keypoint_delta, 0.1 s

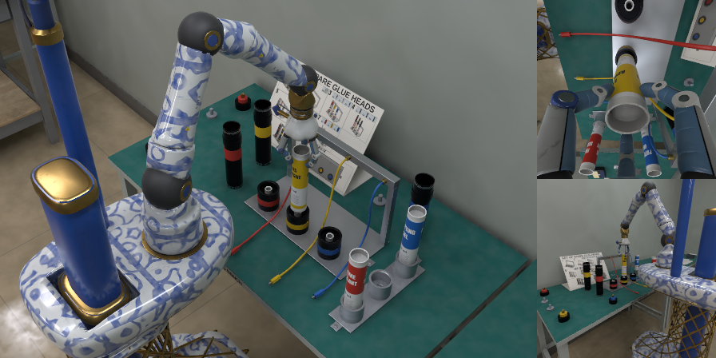R 80 1132 1308, 0 100 0, 97 0 26, 39, tips 0 -26 146, 23 14 146, -25 15 146. Base. Camera 2132, 0 68 73, 100 0 0

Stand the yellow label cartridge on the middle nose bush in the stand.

R499504499514500505486500497t500530484i463479474m537477474 B500500500
